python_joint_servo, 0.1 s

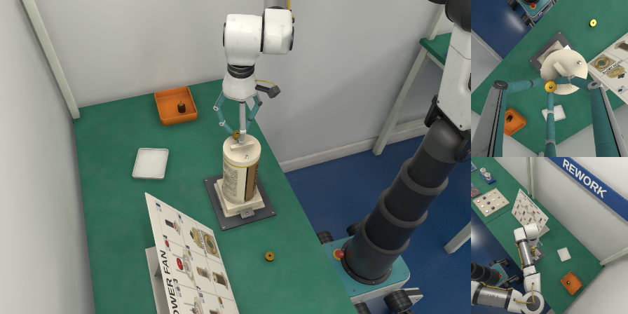R joints 77 55 -88 124 79 -87 49, 479 -206 249, -1 1 -100, 94 35 0, 25, tips 0 -18 198, 17 9 199, -15 11 199. Torso joints 532. Base. Camera 701 428 979, -20 -60 -78, -96 29 3
arm.servo_j([1.341, 0.962, -1.533, 2.169, 1.380, -1.518, 0.849])
arm.gripper.move(0.025)
arm.move_thumb(0.000, -0.018, 0.198)
arm.move_index(0.017, 0.009, 0.199)
arm.move_middle(-0.015, 0.011, 0.199)
torso.move(0.532)
base.move(0.000, 0.000, 0.000)

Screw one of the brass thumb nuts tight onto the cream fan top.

arm.servo_j([1.339, 0.963, -1.532, 2.171, 1.380, -1.518, 0.868])
arm.gripper.move(0.022)
arm.move_thumb(0.000, -0.016, 0.199)
arm.move_index(0.014, 0.008, 0.200)
arm.move_middle(-0.017, 0.010, 0.200)
